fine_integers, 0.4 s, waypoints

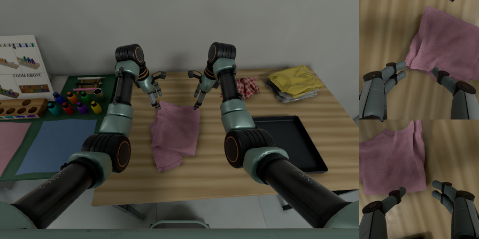R 627 -78 897, -1 26 -96, 97 -22 -7, 53, tips 0 -36 146, 12 35 147, -12 35 147. L 630 94 899, 4 -29 -96, -99 -13 -1, 53, tips 0 36 146, 12 -34 147, -12 -35 147. Base. Head 0 54. Camera 128 0 1457, 58 0 -81, 0 -100 0
62715,-7835,89729,-22869,-18115,-2275,5325,0,-3578,14566,1151,3462,14709,-1151,3452,14713,63048,9390,89867,22001,-19385,3317,5310,0,3562,14567,1152,-3441,14651,-1151,-3473,14697,0,0,0,-14,9482

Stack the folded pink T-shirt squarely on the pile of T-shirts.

62304,-7083,88618,-22803,-19043,-2107,5491,0,-3621,14570,1152,3517,14713,-1151,3506,14717,64661,7974,88641,19132,-22668,2197,5528,0,3646,14567,1151,-3642,14651,-1152,-3528,14701,0,-25,-1,-14,9470
